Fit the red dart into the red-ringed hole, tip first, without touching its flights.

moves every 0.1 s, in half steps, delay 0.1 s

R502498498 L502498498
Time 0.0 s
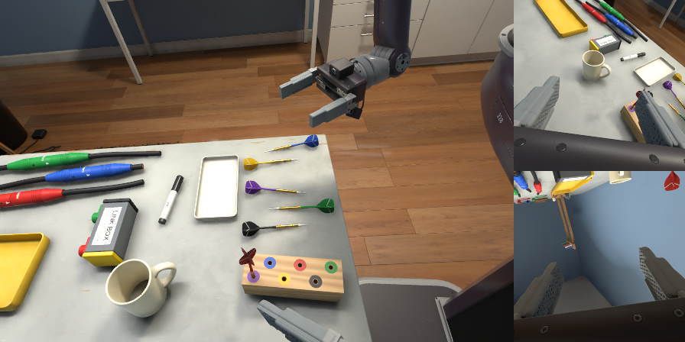C550 R510593360413507452548501412094e557520397 L487576254430550551561505579094e555485233

R503500490502500498500
R503502478503502494500
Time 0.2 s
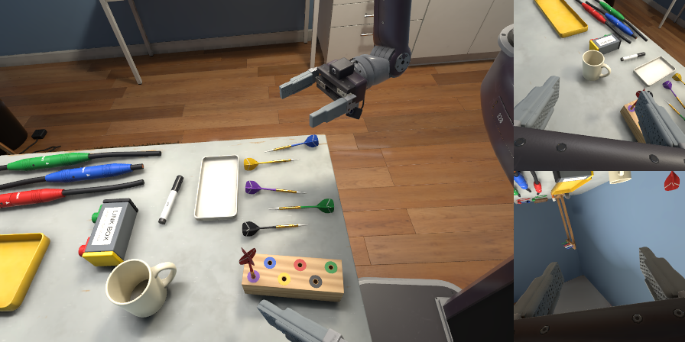C550 R510593360413507452548501412094e557520397 L487576254430550551561505579094e555485233

R504508454506502485500
R505514426511504477500
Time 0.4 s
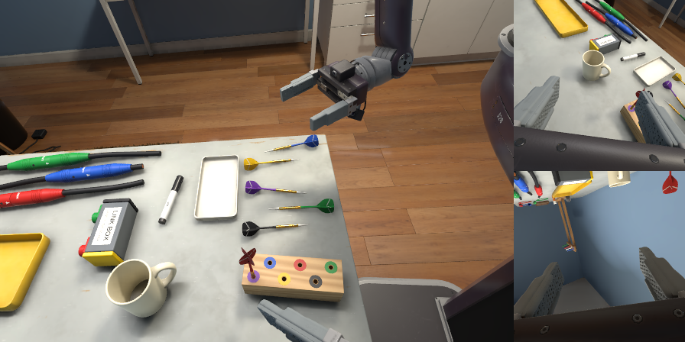C550 R510594357412510453548500412094e556520396 L487576254430550551561505579094e555485233

R506520404514506469500
R507524392514506466500
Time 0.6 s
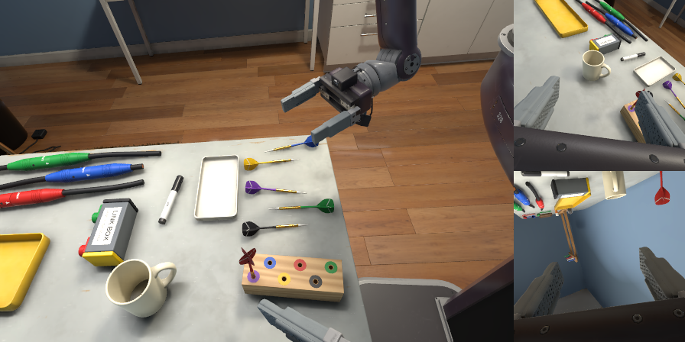C550 R510596349413520455546500411094e552517392 L487576254430550551561505579094e555485233

R506528388517506464500
R506532388519506462500
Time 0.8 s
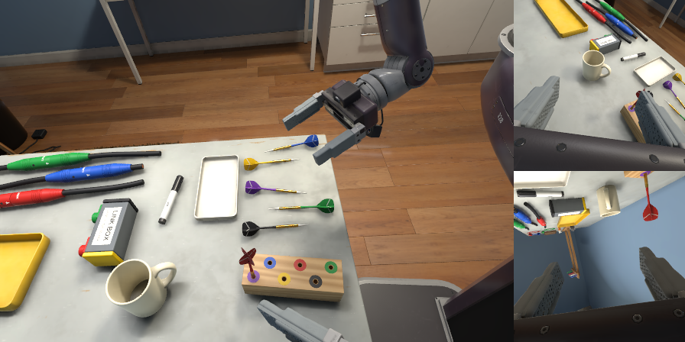C550 R511598338416534458544499410094e544515382 L487576254430550551561505579094e555485233

R501538393519506462500
R497544395519506462500
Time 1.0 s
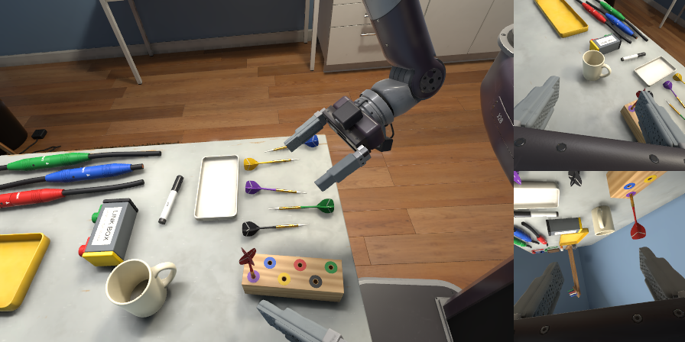C550 R511602326421548462542499409094e533512364 L487576254430550551561505579094e555485233

R490544406516506466500
R484546417516506468500 L502498500
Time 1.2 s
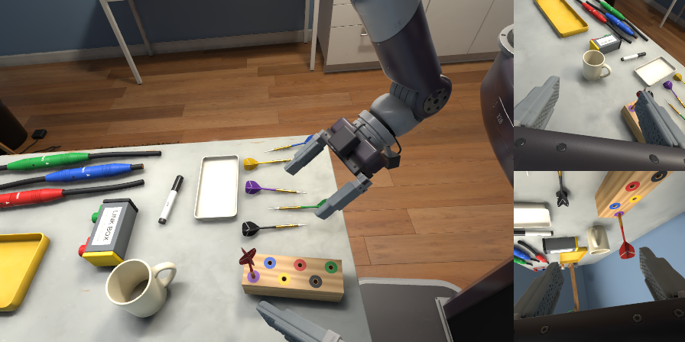C550 R510607316427560467541499409094e527509340 L487576254430550551561505579094e555485233

R483542441513506473500
R486530466508504481500
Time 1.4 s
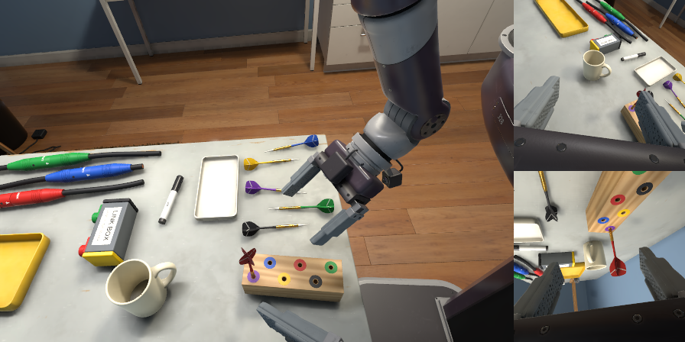C550 R508612308433569472538500408094e528506323 L487576254430550551561505579094e555485233

R490516487503502490500
R495508495
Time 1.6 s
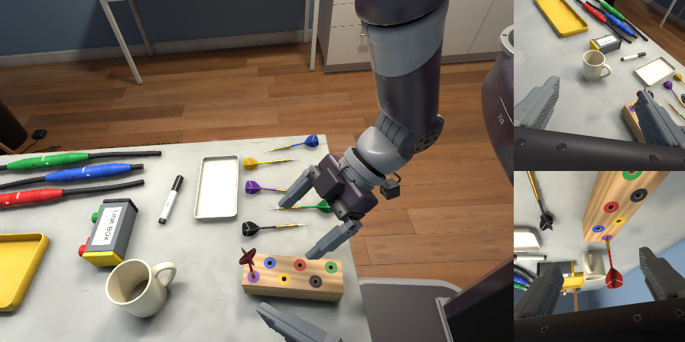C550 R507615305437573475537500407094e529505316 L487576254430550551561505579094e555485233

R500502500500500498500
hold
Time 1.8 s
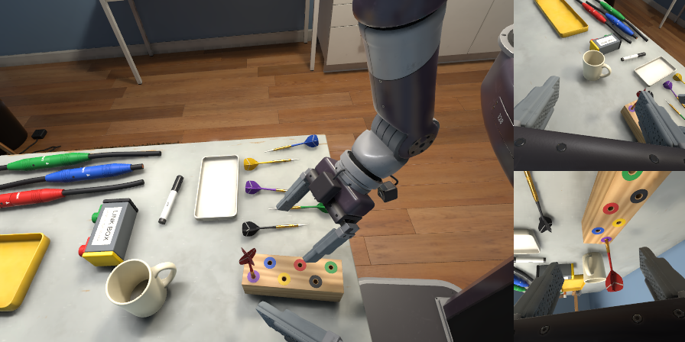C550 R506616304437574475537500407094e529505315 L487576254430550551561505579094e555485233

hold
hold
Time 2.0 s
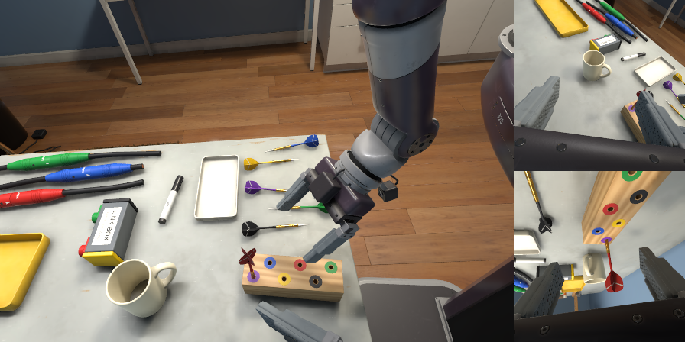C550 R506616304438574475537500407094e529505315 L487576254430550551561505579094e555485233

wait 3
R504496502
hold
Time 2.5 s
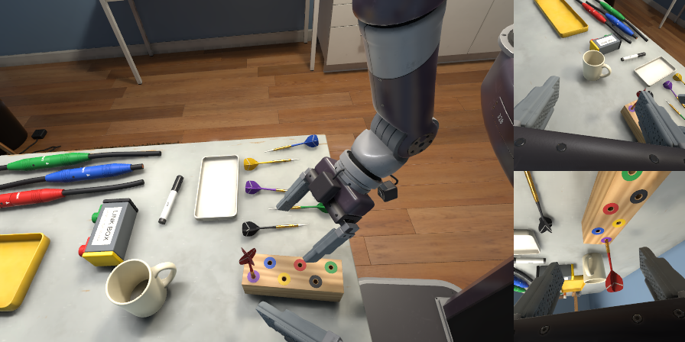C550 R506616304438574475537500407094e529505315 L487576254430550551561505579094e555485233

R502498500
hold
R500500500500500500495
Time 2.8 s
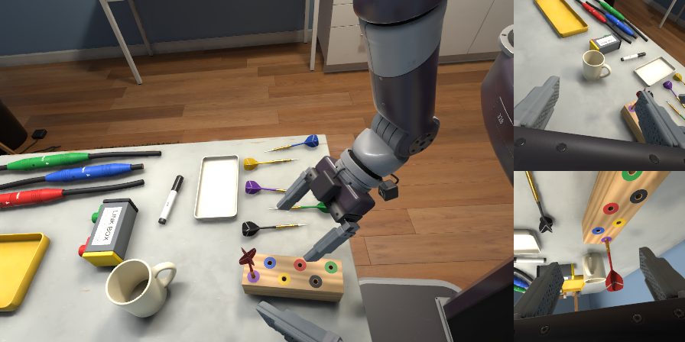C550 R506615305438574475537500407094e529505315 L487576254430550551561505579094e555485233

R496504498
R489508493500500500485
